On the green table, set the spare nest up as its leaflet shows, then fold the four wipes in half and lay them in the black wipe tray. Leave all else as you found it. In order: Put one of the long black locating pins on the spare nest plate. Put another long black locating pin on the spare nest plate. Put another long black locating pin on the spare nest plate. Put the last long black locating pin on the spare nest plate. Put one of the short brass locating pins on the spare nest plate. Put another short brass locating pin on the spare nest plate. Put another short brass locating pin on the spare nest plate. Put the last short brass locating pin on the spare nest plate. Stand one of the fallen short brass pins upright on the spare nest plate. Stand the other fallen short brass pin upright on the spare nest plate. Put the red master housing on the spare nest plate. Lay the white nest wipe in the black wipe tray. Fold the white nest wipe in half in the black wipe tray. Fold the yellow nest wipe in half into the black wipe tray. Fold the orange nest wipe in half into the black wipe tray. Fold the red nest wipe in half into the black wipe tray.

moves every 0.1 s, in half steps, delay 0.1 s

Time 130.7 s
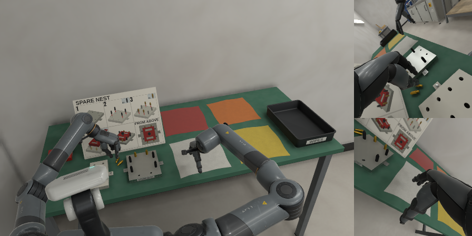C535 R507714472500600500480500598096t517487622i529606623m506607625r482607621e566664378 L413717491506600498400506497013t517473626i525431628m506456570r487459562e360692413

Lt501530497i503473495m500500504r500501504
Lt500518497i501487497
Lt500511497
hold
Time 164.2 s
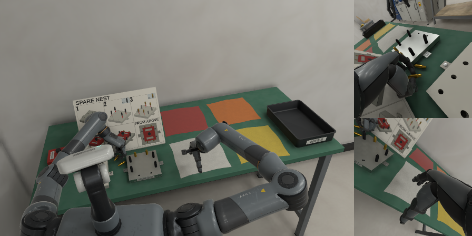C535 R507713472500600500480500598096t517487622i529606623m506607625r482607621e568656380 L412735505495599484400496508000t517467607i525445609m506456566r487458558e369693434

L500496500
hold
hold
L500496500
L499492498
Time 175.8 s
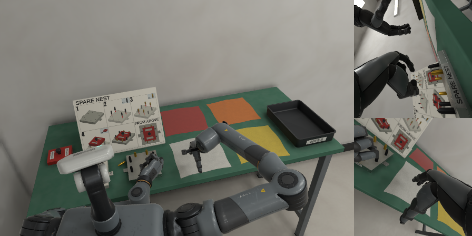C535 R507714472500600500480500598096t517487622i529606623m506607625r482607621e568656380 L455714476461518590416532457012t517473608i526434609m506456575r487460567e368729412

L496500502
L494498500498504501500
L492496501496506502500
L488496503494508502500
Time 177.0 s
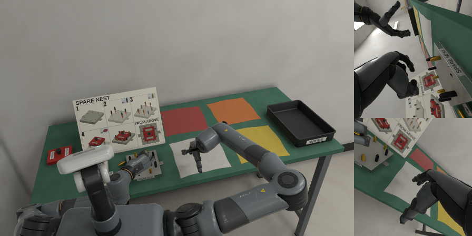C535 R507714472500600500480500598096t517487622i529606623m506607625r482607621e568656380 L447712479483532593405519476012t517473608i526434609m506456575r487460567e349719410

L470488511483526507500e440426491
L470488511483526505500
L469490509483524505500
L469490509483524507500
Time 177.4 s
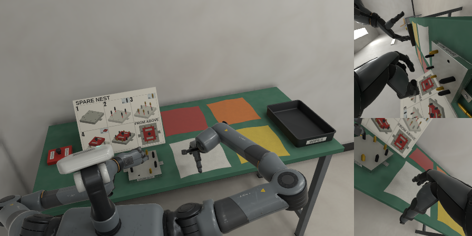C535 R507714472500600500480500598096t517487622i529606623m506607625r482607621e568656380 L440710481500544590401511495012t517473608i526434609m506456575r487460567e334700406

L470488511482526508500
L470490511482526508500
L470490511482524508500
L472494512483522505500
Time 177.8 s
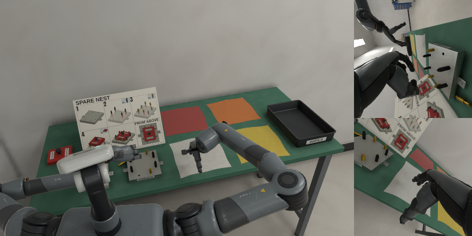C535 R507714472500600500480500598096t517487622i529606623m506607625r482607621e568656380 L435708483512554583401506511012t517473608i526434609m506456575r487460567e328684404

L476500510483522505500e507394495
L477506512485520506500
L479510513487516505500
L483514511486514504500
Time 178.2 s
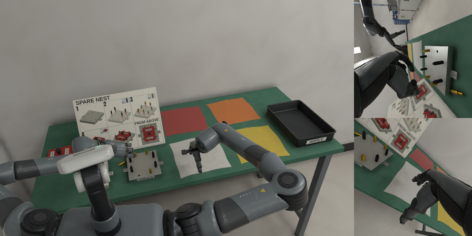C535 R507714472500600500480500598096t517487622i529606623m506607625r482607621e568656380 L430709486522563574403504525012t517473608i526434609m506456575r487460567e328662402

L485518511487516505500
L483524511483522507500
L481528512481526506500
L482528514481526506500
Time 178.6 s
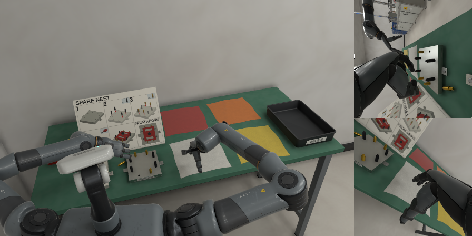C535 R507713472500600500480500598096t517487622i529606623m506607625r482607621e568656380 L426714488530573562409504541012t517473608i526434609m506456575r487460567e331663407

L480528515483526507500
L480526515483524507500
L482524514483522507500
L484524513485522506500
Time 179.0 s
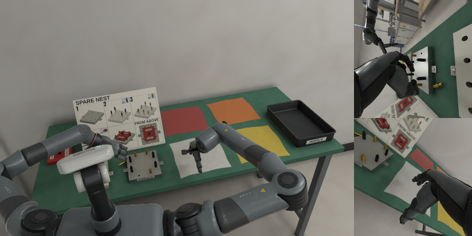C535 R507713472500600500480500598096t517487622i529606623m506607625r482607621e568656380 L422719491536580548416505555012t517473608i526434609m506456575r487460567e334669412

L484522513487520505500
L486520513489516505500
L488516512491514504500
L491514508491512504500
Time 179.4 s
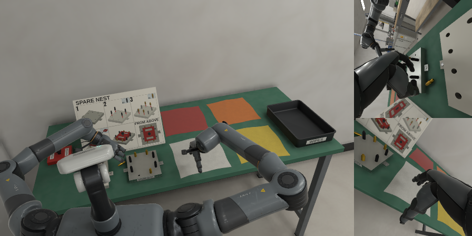C535 R507714472500600500480500598096t517487622i529606623m506607625r482607621e568656380 L419724493539585535425508566012t517473608i526434609m506456575r487460567e340673419

L492510506493510505500
L493508505495508504500
L495506504494506502500
L495504504
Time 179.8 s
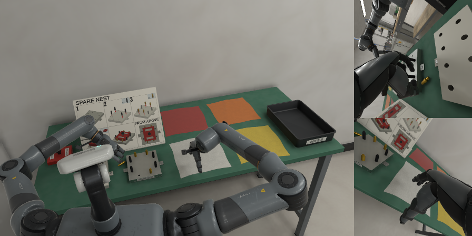C535 R507714472500600500480500598096t517487622i529606623m506607625r482607621e568656380 L417726494539588527430509571012t517473608i526434609m506456575r487460567e345675423

hold
L498502501
hold
L500500500
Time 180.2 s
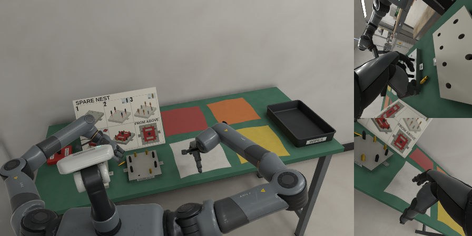C535 R507713472500600500480500598096t517487622i529606623m506607625r482607621e568656380 L417727495539588526430510571012t517473608i526434609m506456575r487460567e346676424

hold
L502500499500502500500
hold
L501504502500502500500
L503508501500504500500
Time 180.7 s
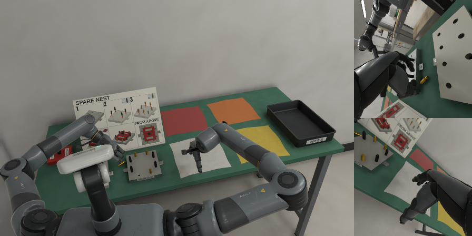C535 R507714472500600500480500598096t517487622i529606623m506607625r482607621e568656380 L417727495539588526431510572012t517473608i526434609m506456575r487460567e346676425

L503512501501506497500
L503512503501508497500
L505514502501508497500
L505514502501508497500
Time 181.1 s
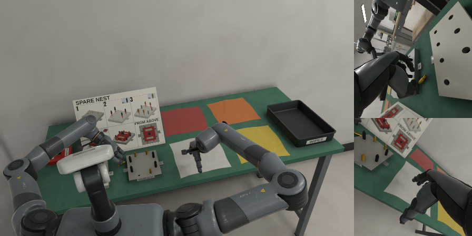C535 R507713472500600500480500598096t517487622i529606623m506607625r482607621e568656380 L418730495542588524435510575012t517473608i526434609m506456575r487460567e348677426

L504516500501508497500
L503518501e509502507
L502518499500504500500
L500516500
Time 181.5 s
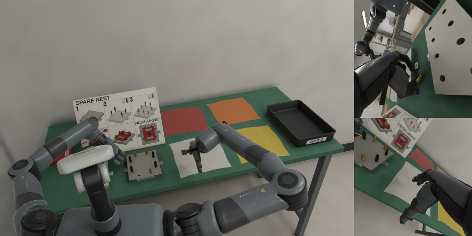C535 R507714472500600500480500598096t517487622i529606623m506607625r482607621e568656380 L419734496544587522439511579012t517473608i526434609m506456575r487460567e351679428

L498516501
L498510501
L500504500
hold
